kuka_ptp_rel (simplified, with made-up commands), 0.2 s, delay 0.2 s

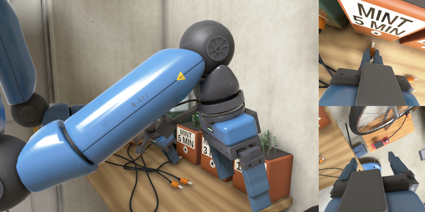R joints 1 11 114 0 -108 -1, 534 -222 183, 30 0 -95, 0 -100 0, 94. L joints 5 5 88 -10 -62 19, 578 288 21, 50 19 -84, 36 -93 0, 14. Torso joints 805. Base. Camera 308 -591 396, 24 95 -20, 97 -24 0

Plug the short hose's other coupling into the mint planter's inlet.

R: PTP_REL {A1 -0.07, A2 0.14, A3 -0.27, A4 -0.05, A5 0.07, A6 0.05}
L: PTP_REL {A1 1.05, A2 1.12, A3 1.28, A4 2.27, A5 -4.22, A6 -3.32}
L: GRIP(0.2)
